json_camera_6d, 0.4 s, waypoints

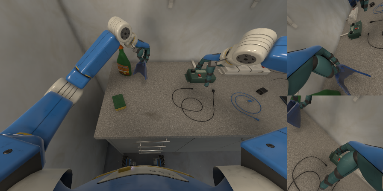R 280 -97 509, 0 60 80, -1 -80 60, 96, tips 15 -12 123, 21 106 124, 4 106 125. L 0 -195 600, 4 57 82, -69 61 -39, 0, tips 15 -42 122, 23 -56 125, 3 -54 124. Base. Camera 1472, 0 -60 -80
{"right": {"position": [0.280, -0.097, 0.509], "rotation": [-1.000, 0.010, -0.008, -0.013, -0.801, 0.599], "gripper": 0.096, "thumb": [0.015, -0.012, 0.123], "index": [0.021, 0.106, 0.124], "middle": [0.004, 0.106, 0.125]}, "left": {"position": [0.000, -0.195, 0.600], "rotation": [0.724, 0.552, -0.414, -0.689, 0.609, -0.393], "gripper": 0.000, "thumb": [0.015, -0.042, 0.122], "index": [0.023, -0.056, 0.125], "middle": [0.003, -0.054, 0.124]}, "base": [0.000, 0.000, 0.000]}

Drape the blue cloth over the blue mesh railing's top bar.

{"right": {"position": [0.279, -0.097, 0.508], "rotation": [-1.000, 0.011, -0.007, -0.013, -0.802, 0.598], "gripper": 0.096, "thumb": [0.015, -0.012, 0.123], "index": [0.021, 0.106, 0.124], "middle": [0.004, 0.106, 0.125]}, "left": {"position": [-0.002, -0.195, 0.600], "rotation": [0.724, 0.552, -0.414, -0.689, 0.609, -0.393], "gripper": 0.000, "thumb": [0.020, -0.072, 0.106], "index": [0.019, -0.032, 0.113], "middle": [0.004, -0.044, 0.119]}, "base": [0.000, -0.004, -0.007]}
